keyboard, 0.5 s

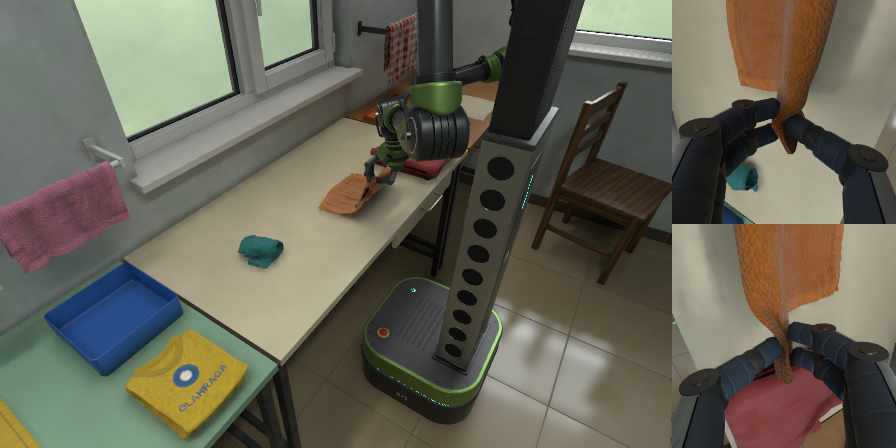R 215 668 1221, -40 88 27, -72 -48 50, 3, tips 0 -9 143, 12 11 146, -12 12 145. L 101 669 1064, -40 87 28, 71 49 -50, 2, tips 0 9 143, 12 -11 145, -12 -10 145. Base. Camera 979, -2 62 78, 100 3 0

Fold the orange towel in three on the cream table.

R> d19 f12 s13 k3 l4 x3 L> d13 f11 s10 k3 l4 x2
